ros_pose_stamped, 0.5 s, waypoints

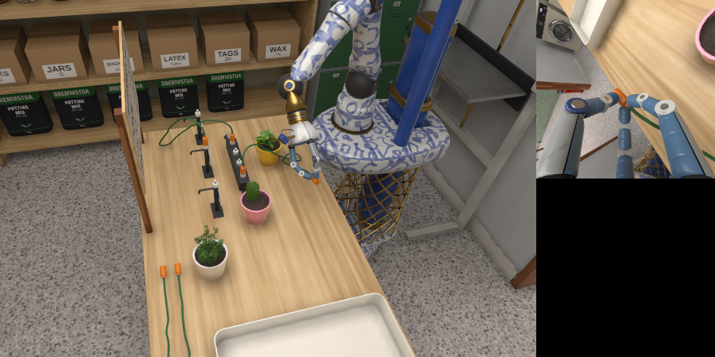R 364 335 151, -9 70 -71, 9 -70 -71, 12, tips 0 -19 146, 10 5 145, -10 4 145. Base. Camera 752 1067 953, -23 -66 -71, -96 28 5
pose: {position: {x: 0.3641, y: 0.3351, z: 0.1511}, orientation: {x: -0.922, y: -0.059, z: 0.022, w: 0.383}}
gripper: {position: 0.0116}
thumb: {thumb_x: 0.0000, thumb_y: -0.0193, thumb_z: 0.1462}
index: {index_x: 0.0097, index_y: 0.0047, index_z: 0.1449}
middle: {middle_x: -0.0103, middle_y: 0.0044, middle_z: 0.1451}
base: {forward: 0.0000, left: 0.0000, turn_left: 0.000}

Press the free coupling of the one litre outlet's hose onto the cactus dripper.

pose: {position: {x: 0.3567, y: 0.1697, z: 0.2379}, orientation: {x: -0.942, y: -0.207, z: -0.109, w: 0.239}}
gripper: {position: 0.0000}
thumb: {thumb_x: 0.0000, thumb_y: -0.0192, thumb_z: 0.1462}
index: {index_x: 0.0030, index_y: 0.0039, index_z: 0.1420}
middle: {middle_x: -0.0036, middle_y: 0.0031, middle_z: 0.1420}
base: {forward: 0.0001, left: -0.0001, turn_left: 0.000}
